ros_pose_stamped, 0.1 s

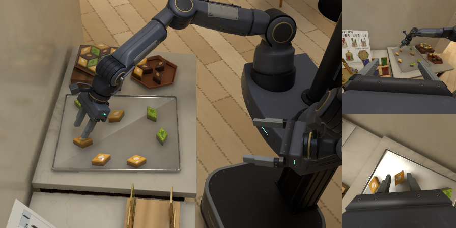R 753 -80 78, 48 13 -87, 27 -96 0, 45. L 368 258 304, 77 -57 -29, -59 -80 2, 110. Base. Camera 806 818 1104, -25 -63 -73, -95 30 6
right_pose: {position: {x: 0.7534, y: -0.0799, z: 0.0782}, orientation: {x: -0.957, y: -0.130, z: -0.256, w: 0.034}}
right_gripper: {position: 0.0449}
left_pose: {position: {x: 0.3678, y: 0.2580, z: 0.3042}, orientation: {x: 0.766, y: -0.245, z: 0.562, w: 0.194}}
left_gripper: {position: 0.1100}
base: {forward: 0.0000, left: 0.0000, turn_left: 0.000}

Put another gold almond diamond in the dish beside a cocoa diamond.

right_pose: {position: {x: 0.7559, y: -0.0777, z: 0.0703}, orientation: {x: -0.959, y: -0.122, z: -0.255, w: 0.032}}
left_pose: {position: {x: 0.3677, y: 0.2580, z: 0.3043}, orientation: {x: 0.765, y: -0.246, z: 0.562, w: 0.194}}
